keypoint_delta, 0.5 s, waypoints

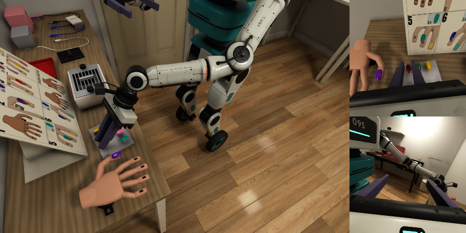R -110 289 753, 74 13 -66, -65 -9 -75, 128. L -231 546 332, -52 78 -35, -58 -2 82, 24. Base. Camera 598, 3 77 63, 100 -3 0

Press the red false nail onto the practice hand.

R500500500 L500506500513499480486499519
